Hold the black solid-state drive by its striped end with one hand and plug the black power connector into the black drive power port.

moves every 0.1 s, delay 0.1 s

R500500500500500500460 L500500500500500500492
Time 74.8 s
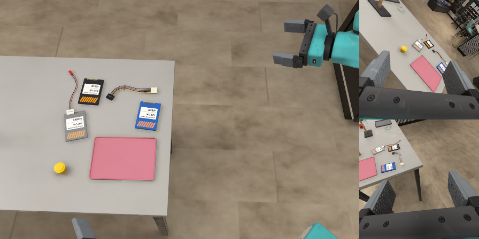C563 R565665393413531537535488593094 L438679273452520585575459552094

R491503500500499499460 L499503507499501500500
R478509499499496498460 L497506519497503501500
R465514499499494497463 L495509531496506502500
R458516499499493496500 L495511537495507503500
R454518499499492495500 L494513541494507503500
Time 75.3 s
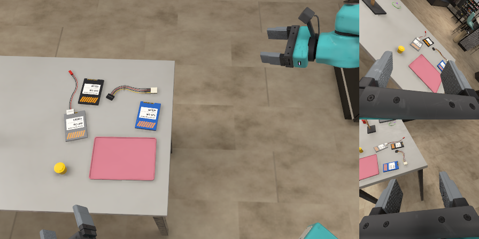C563 R554670393412535531529488595062 L436682283457523587579463549086

R452519499499492495500 L494513543494508503500
R452519499499492496500 L494512543494508503500
R452519499499492496500 L494513543494508503500
R453519498499492496500 L494513543494508503500
R453518498499493495500 L494513542494508503500
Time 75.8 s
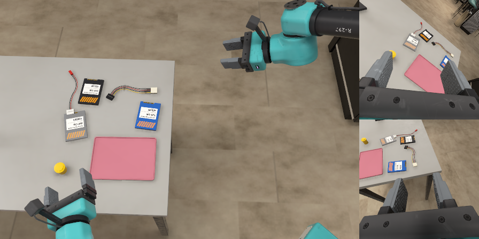C563 R527680392411543516512488599048 L433689307469531590588473540086

R452518499499493495500 L494512543494507504500
R452518499498492496500 L494513542494507503500
R453519499498492496500 L494513543494508503500
R454518498499492496500 L493512542495507503500
R453518499499493496500 L493512542494507503500
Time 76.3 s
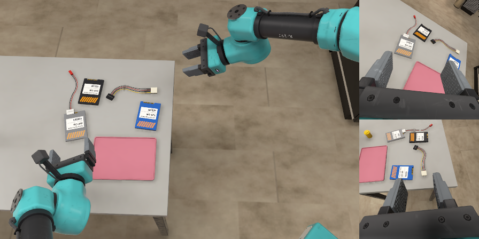C563 R501691391414551502496490599048 L430697331480540590594483528086

R453519499499493495500 L494512542494507503500
R453519498499492495500 L494512543494507504500
R452519498499492496500 L493513543494507503500
R453518499499492496500 L494513543494507503500
R453518499499492496500 L494513543494508503500
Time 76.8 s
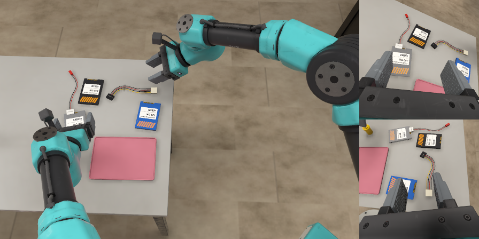C563 R475701390420558488480494598048 L426704354491549587598491516086

R452519499499493496500 L494514543494508503500
R453520499499493496500 L494515542494507504500
R456521499499493496500 L495518538495507503500
R460523499499493496500 L495520534495507503500
R466522499499494497500 L496520526496505502500
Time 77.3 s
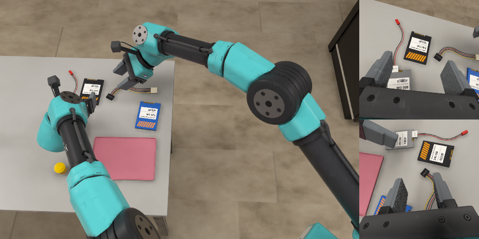C563 R450712389428565475466498594048 L423712376501558581600497501086

R475520500500495498500 L498518520497504502500
R485513500500497499500 L498512511498503502500
R494506500 L499506505
hold
L500500500
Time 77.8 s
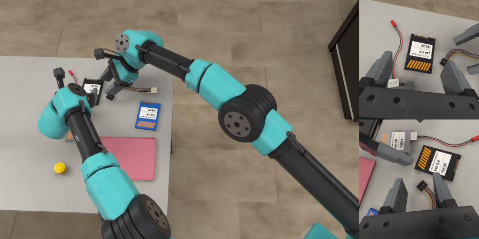C563 R440719389432567470460500592048 L422719384503562579600500496086

hold
R498504499
R495511497500499500500
R493517495500498500500
R493520495500498500500
R495519497
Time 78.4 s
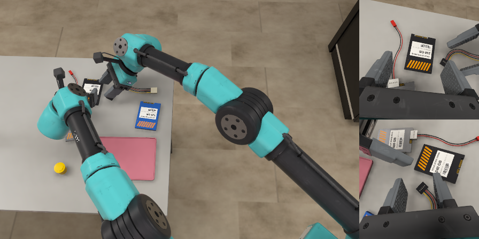C563 R439723387432567469459500591048 L422719384503562579600500496086

R497517499500499500500
R499513500
R500510500
R500506500
hold
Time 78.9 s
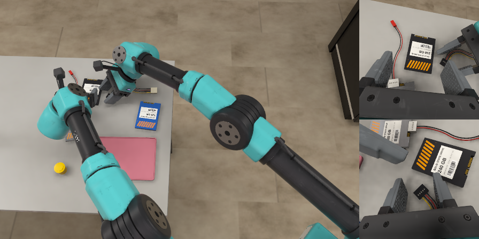C563 R437732387433567468457500590048 L422719384503562579600500496086

hold
R500500500500500500460
R500500500500500500460
R500500500500500500460
R500500500500500500462
